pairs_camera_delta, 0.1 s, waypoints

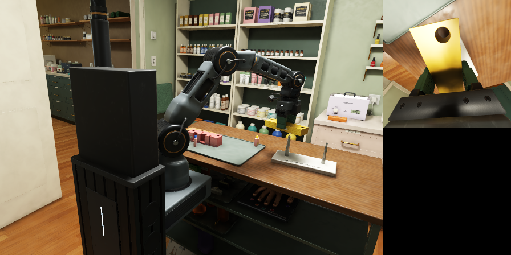R 398 -13 1047, -3 96 28, 79 -15 59, 55. Base. Camera 432, 3 -96 -28

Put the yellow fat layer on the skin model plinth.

position x=+35 y=+7 z=-33 rotation rx=+0.4 ry=-12.0 rz=-3.7 grip=-10 | base forward=+0 left=+0 turn_left=+0.0
